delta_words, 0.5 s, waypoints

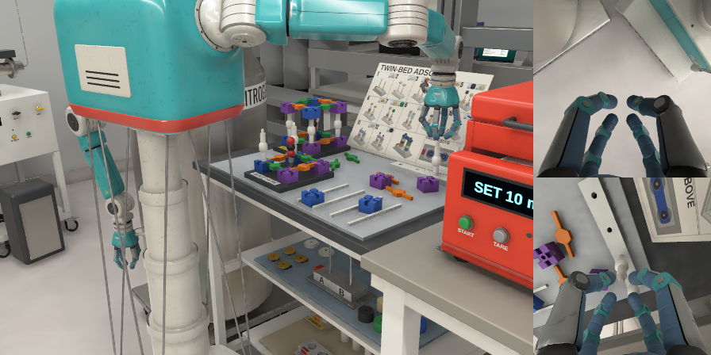R 434 361 1296, 0 100 1, 84 1 -54, 25, tips 0 -19 123, 19 0 123, 0 19 123, -19 0 123. L -489 829 1508, 0 100 0, 76 0 -64, 20, tips 0 17 123, 17 0 123, 0 -17 123, -17 0 123. Base. Camera 1361, -1 34 94, 100 4 0

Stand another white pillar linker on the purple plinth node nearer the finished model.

R down 45 near 1 tipaway 0 open 1t500500500i499500500m500500500r500500500 L right 0 close 1t500500500i500500500m500500500r500500500 B500500500
